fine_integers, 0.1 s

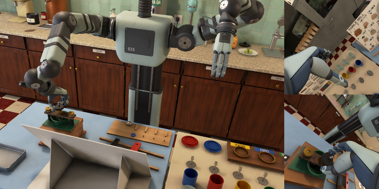R 467 -250 180, -1 -1 -100, -96 29 0, 44, tips 13 11 104, 20 68 105, 5 68 106, -8 34 55. L 438 344 444, 0 0 -100, -100 0 0, 81, tips 13 10 103, 18 -89 104, 3 -89 105, -11 -90 102. Base. Camera 1241 282 776, -84 -19 -51, -25 97 6
46687,-24955,18025,18606,-25196,42,4434,1275,1075,10438,1991,6765,10511,525,6775,10559,-809,3414,5540,43834,34427,44447,22201,-22198,0,8060,1262,1029,10332,1774,-8898,10427,337,-8947,10526,-1056,-9014,10208,0,0,0

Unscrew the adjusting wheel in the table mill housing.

46672,-25016,18034,18635,-25194,29,3446,1275,1572,10437,1991,6269,10511,525,6177,10559,-807,3413,5550,43803,34364,44473,22213,-22213,-24,8060,1261,1029,10332,1774,-8898,10427,337,-8947,10526,-1056,-9014,10208,-13,-7,-4
